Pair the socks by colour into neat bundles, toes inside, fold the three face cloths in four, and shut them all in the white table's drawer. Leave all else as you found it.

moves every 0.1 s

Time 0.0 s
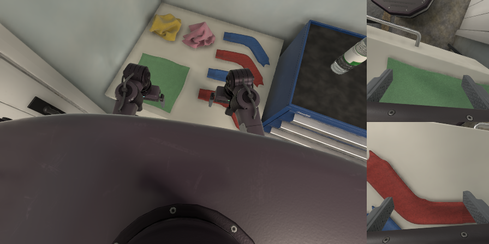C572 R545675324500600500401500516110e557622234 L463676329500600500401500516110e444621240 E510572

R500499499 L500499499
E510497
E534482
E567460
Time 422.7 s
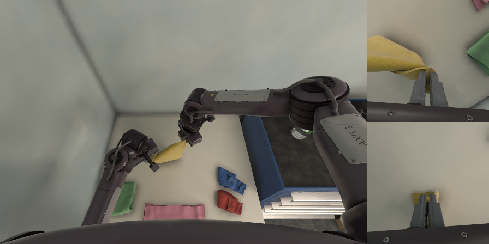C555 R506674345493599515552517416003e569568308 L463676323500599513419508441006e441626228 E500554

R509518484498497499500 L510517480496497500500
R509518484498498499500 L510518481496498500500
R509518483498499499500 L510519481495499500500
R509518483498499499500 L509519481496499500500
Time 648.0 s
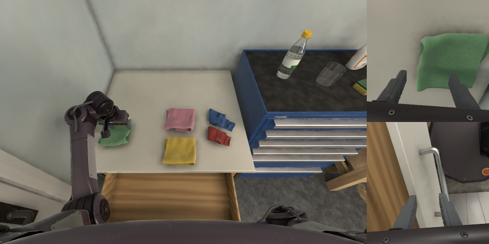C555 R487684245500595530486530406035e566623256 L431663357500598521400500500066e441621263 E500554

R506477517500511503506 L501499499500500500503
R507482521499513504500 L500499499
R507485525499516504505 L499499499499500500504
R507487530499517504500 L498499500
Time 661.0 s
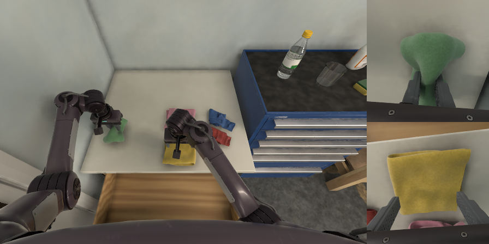C555 R497666336500599514400500500090e549623256 L422669359500599512400500501020e424612274 E500554

hold
hold
hold
hold
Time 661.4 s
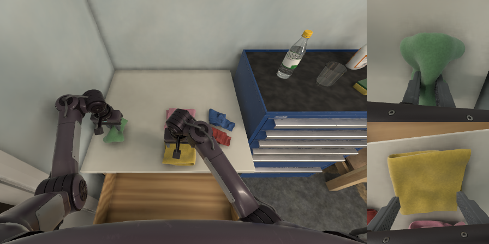C555 R497666336500599514400500500090e549623256 L422669359500599512400500501020e427614273 E500554

hold
hold
hold
Le504501499
Le510504497
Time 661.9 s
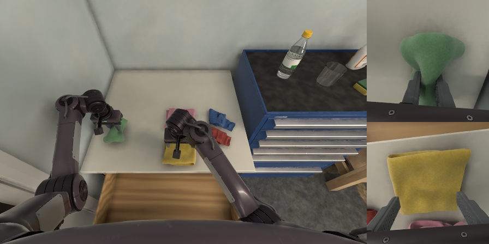C555 R497666336500599514400500500090e549623256 L422669359500599512400500501020e428614273 E500554

Le512506495
Le511506494
Le508505494
L501499498
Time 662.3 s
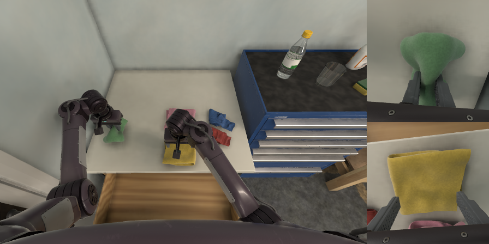C555 R497666336500599514400500500090e549623256 L422669359500599512400500501020e433617270 E500554

hold
hold
hold
R501498499 L501498499
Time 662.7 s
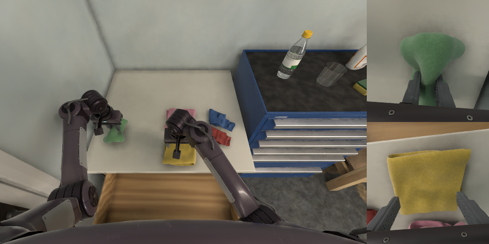C555 R497666336500599514400500500090e549623256 L422669359500599512400500501020e434617270 E500554

R501495499e499495502 L501494499e499495502
R501488499e499488502 L501487499e499488501
R501481499e499481502 L501480499e499481502
R501476498e498479502 L502475498e500478503
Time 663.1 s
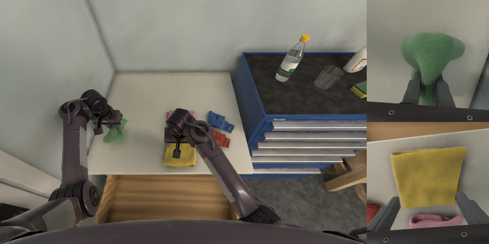C555 R497665336500599514400500500090e549624256 L422668359500599512400500501020e434618270 E500554

R501473498e497479502 L502472499e502478504
R501476499e498479502 L501475499e501478503
R501480500e499479502 L500479499e498478502
R501480499e499479502 L501479499e497479502
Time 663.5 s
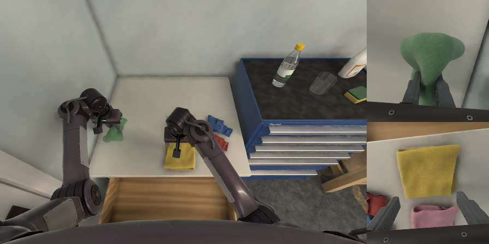C555 R497664336500599514400500500090e548624256 L422667359500599512400500501020e435618270 E500554

R501480499e499479502 L501479499e497479501
R501480499e500479502 L501480499e497479501
R501479499e500479502 L501479498e498479502
R501479499e499479502 L501478498e498479502
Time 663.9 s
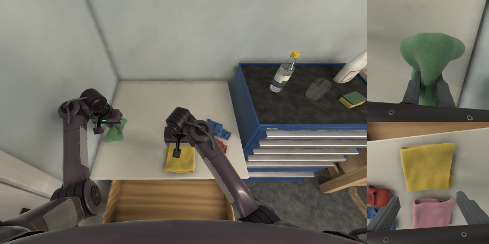C555 R497664336500599514400500500090e548624256 L422667359500599512400500501020e435618270 E500554

R501484499e500479503 L501482499e495479501
R501491499e501484503 L501490499e493483500
hold
hold
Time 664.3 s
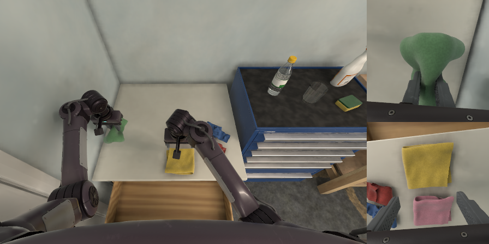C555 R497666336500599514400500500090e549623256 L422669359500599512400500501020e434617270 E500554

hold
hold
hold
hold
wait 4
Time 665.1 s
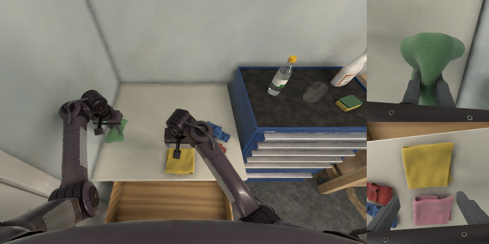C555 R497666336500599514400500500090e549623256 L422669359500599512400500501020e434617269 E500554

L506506487
L511513475
L513516470501500500500
L512515470
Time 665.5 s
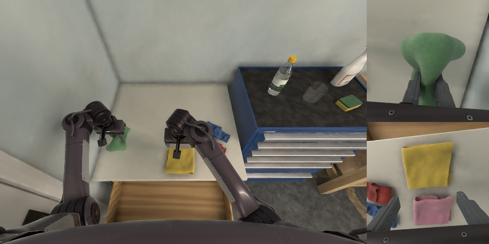C555 R497666336500599514400500500090e549623256 L426675349500599513400500501020e435621261 E500554

L511515471
L510514472
L510514471
L509513470
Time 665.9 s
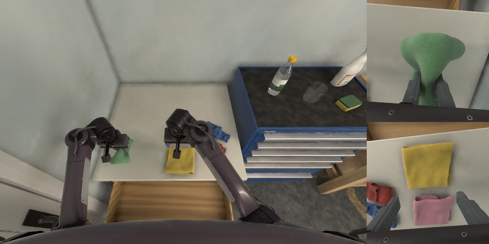C555 R497666336500599514400500500090e549623256 L431682336500599513400500501020e436625248 E500554

L509512469
L508512469
L508512469
L507511469499500500500
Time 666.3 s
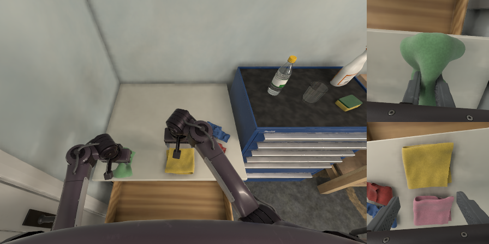C555 R497666336500599514400500500090e549623256 L434687323500599513400500501020e433626234 E500554

L507511468498500500500
L507511467
L507510467498500500500
L506509467
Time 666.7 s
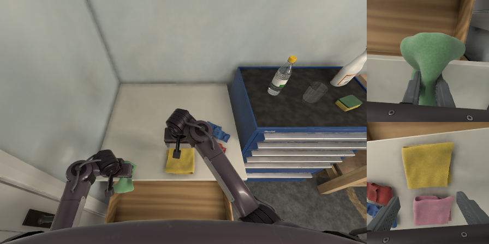C555 R497666336500599514400500500090e549623257 L437692309500599510400500501020e430624222 E500554

L506509467499499500500e485491476
L505508468499499500500
L503505480499500500500
hold
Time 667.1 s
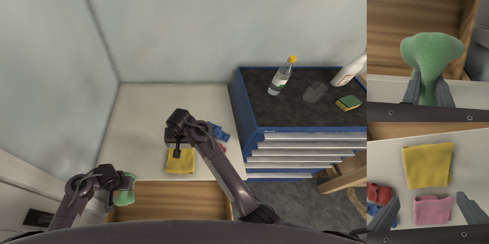C555 R497666337500599514400500500090e549623257 L438695299500600509400500500020e424620213 E500554

hold
hold
L501499499
hold
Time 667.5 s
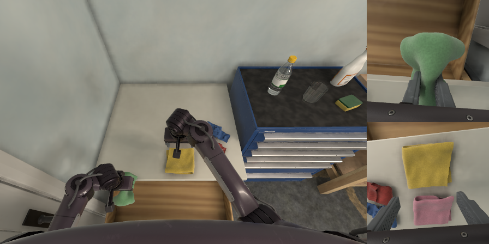C555 R497666336500599514400500500090e549623257 L438695299500600509400500500020e424620212 E500554

hold
L501500498
hold
hold
hold
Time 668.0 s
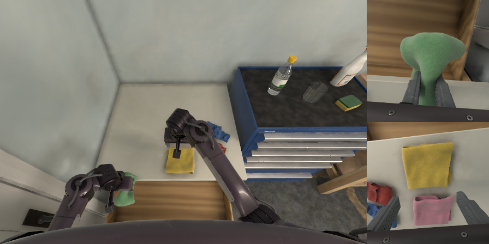C555 R497666336500599514400500500090e549623257 L438695299500600509400500500020e424620212 E500554

hold
L501509492
L502520485499500500500
L502524482
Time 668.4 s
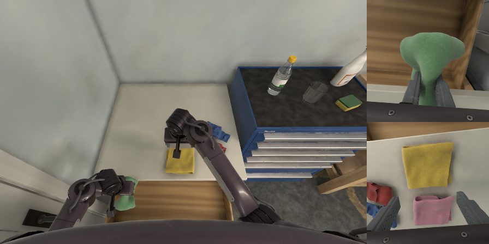C555 R497666336500599514400500500090e549623257 L439701295500600508400500500020e420618211 E500554

L503523484499500500500
L503523486
L503522489499499500500
L502522492
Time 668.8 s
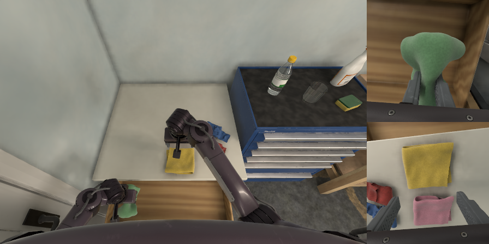C555 R498666336500599514400500500090e549623257 L440712290500600506400500500020e416616211 E500554

L502522495499500500500
L501522498
L501522499
L502522499
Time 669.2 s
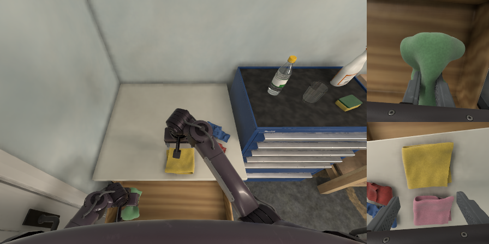C555 R497666336500599514400500500090e549623257 L440722289500600505400500500020e416618215 E500554

L502521499
L501521500
L501521499
L502521499
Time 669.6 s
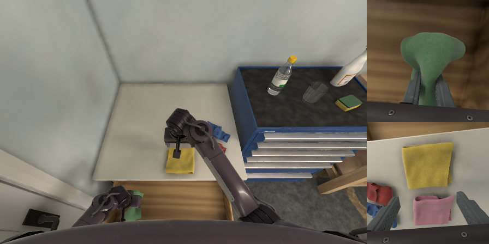C555 R497666336500599514400500500090e549623257 L440732289500600505400500500020e418620220 E500554

L501521499
L501521499
L501518500
L501511499
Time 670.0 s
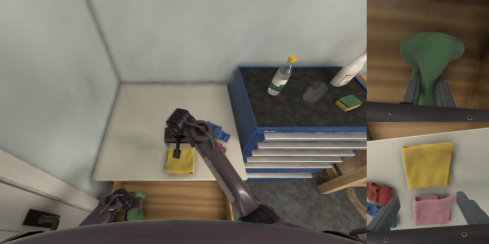C555 R497666336500599514400500500090e549623257 L440741289500600505400500500020e421622226 E500554

hold
hold
hold
hold
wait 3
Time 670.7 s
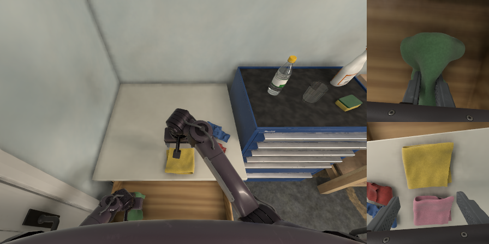C555 R497666336500599514400500500090e549623257 L440742289500600505400500500020e421622226 E500554

hold
L501501500
L501503500
L501504499
L500505499
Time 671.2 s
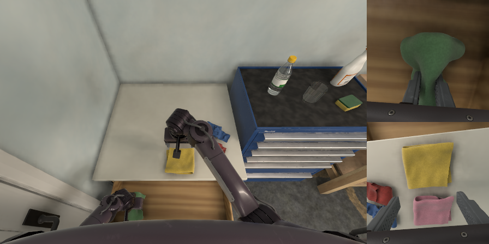C555 R497666336500599514400500500090e549623257 L440743289500600505400500500020e422622227 E500554

L500505499
L501505499
L501504500
L500504500
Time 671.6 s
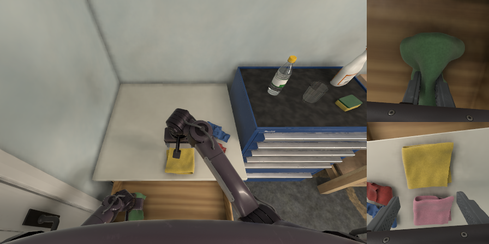C555 R497666336500599514400500500090e549623257 L440745289500600505400500500020e423623229 E500554

L500505499
L501505499
L501505500
L501505500
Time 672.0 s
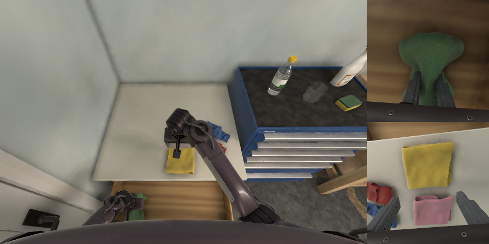C555 R497666336500599514400500500090e549623257 L440748289500600505400500500020e425624231 E500554

L501505499
L500505499
L500505499
L501499499
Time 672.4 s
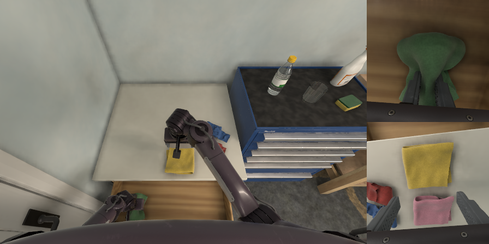C555 R497666336500599514400500500090e548623257 L440750290500600505400500500020e426624233 E500554

hold
L500499498
hold
hold
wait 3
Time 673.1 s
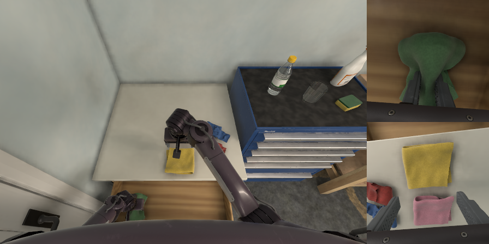C555 R497666336500599514400500500090e549623257 L440749289500600505400500500020e425624232 E500554

hold
L500500499
L500501499
L501501499500500500510
L501500499500500500507
hold
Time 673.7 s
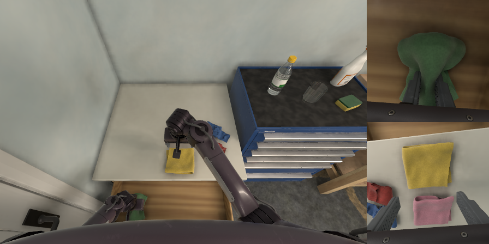C555 R497666336500599514400500500090e548623257 L440750289500600505400500500029e425624233 E500554

L500500499500500500497
hold
L501499500
hold
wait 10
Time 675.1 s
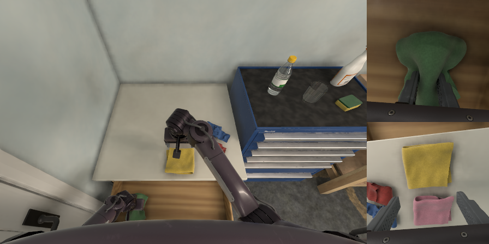C555 R497666336500599514400500500090e549623257 L440750289500600505400500500027e425624233 E500554

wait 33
L500500499500500500508
hold
hold
hold
hold
L501499499
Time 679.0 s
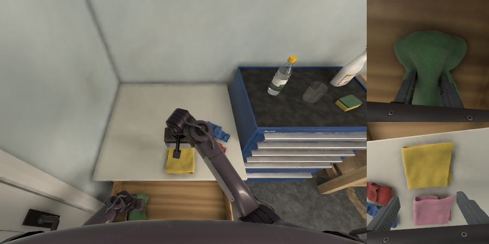C555 R497666336500599514400500500090e549623257 L440750289500600505400500500035e425624233 E500554

L501499499500500500509
hold
L500501500
hold
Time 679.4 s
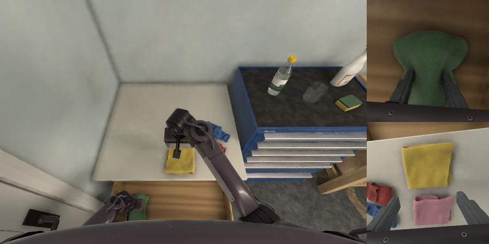C555 R497666336500599514400500500090e549623257 L440750289500600505400500500044e426624233 E500554

hold
hold
L501500499
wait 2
L501500499
L501501499
hold
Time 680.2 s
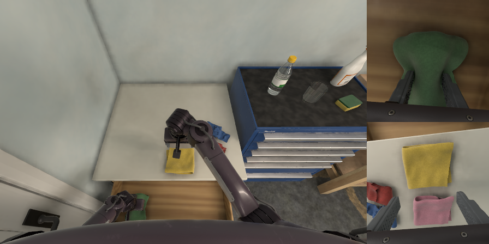C555 R497666336500599514400500500090e549623257 L440750289500600505400500500044e426624233 E500554

hold
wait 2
L500501499
hold
L501500500
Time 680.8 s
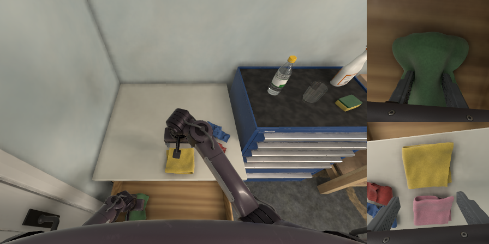C555 R497666336500599514400500500090e549623257 L440751289500600505400500500044e426624234 E500554

hold
hold
hold
L501501499
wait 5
L500501499
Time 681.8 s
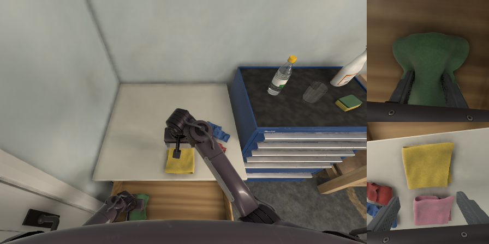C555 R497666336500599514400500500090e549623257 L440751289500600505400500500044e426624234 E500554

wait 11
L500501499
hold
L501500499
hold
hold
hold
hold
hold
hold
hold
hold
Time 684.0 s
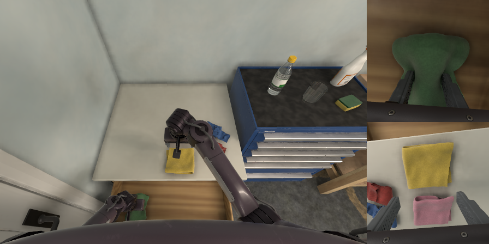C555 R497666336500599514400500500090e548623257 L440751289500600505400500500044e426624234 E500554

L500501499500500501508
hold
L501500499500500500500
hold
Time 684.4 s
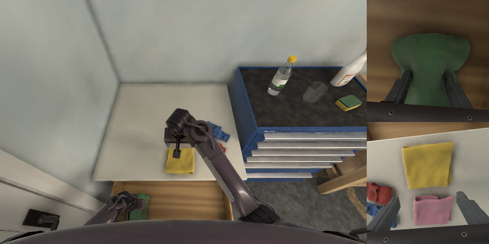C555 R497666336500599514400500500090e548623257 L440751289500600505400500500052e427624234 E500554

L500499499500500500509
hold
L500500499
L500501499
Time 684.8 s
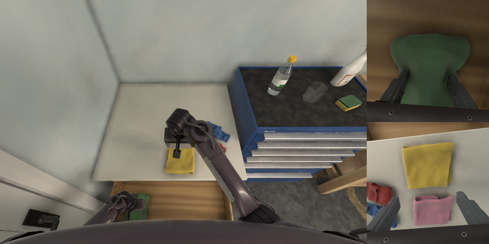C555 R497666336500599514400500500090e549623257 L440752289500600505400500500061e427624234 E500554

L501500500500500500509
hold
L500500499
hold
L500500500500500500509
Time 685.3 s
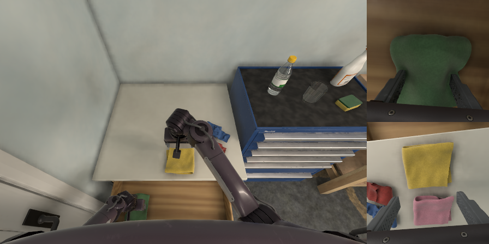C555 R497666336500599514400500500090e549623257 L440752289500600505400500500070e427624234 E500554

L501501500
hold
hold
L500500499501500500509
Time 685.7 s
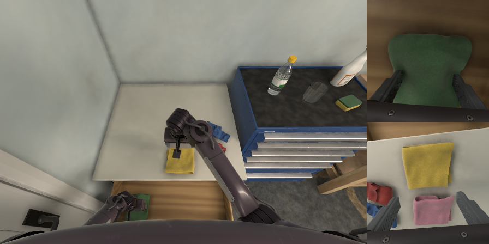C555 R497666336500599514400500500090e549623257 L440752289500600505400500500079e427624235 E500554

hold
hold
L501500500
hold
